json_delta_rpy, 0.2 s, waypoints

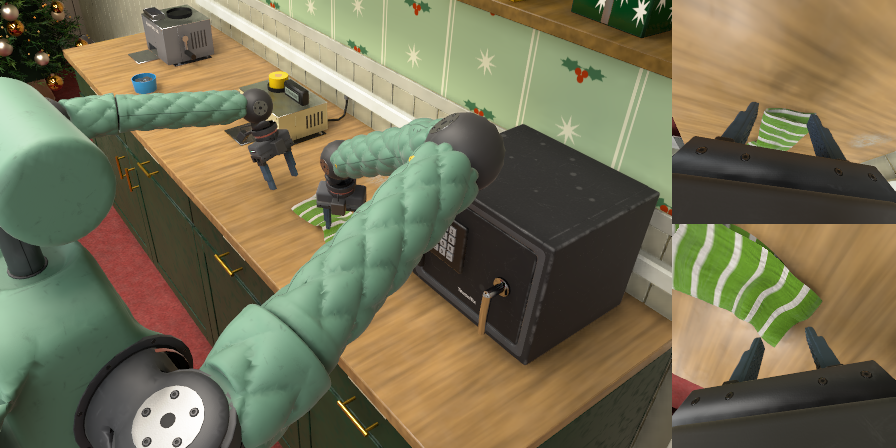R 817 186 60, 14 9 -99, 49 -87 -1, 58. L 861 436 69, 5 -34 -94, 100 -3 7, 69. Camera -107 -620 983, 60 53 -60, 66 -75 -1

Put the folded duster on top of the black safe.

{"right": {"position": {"x": -4.9, "y": 4.9, "z": 0.2}, "rotation": {"roll": -1.2, "pitch": -1.0, "yaw": 9.5}, "grip": 0.52}, "left": {"position": {"x": -5.7, "y": -16.2, "z": -2.8}, "rotation": {"roll": 2.9, "pitch": -0.7, "yaw": -1.0}, "grip": 0.58}}
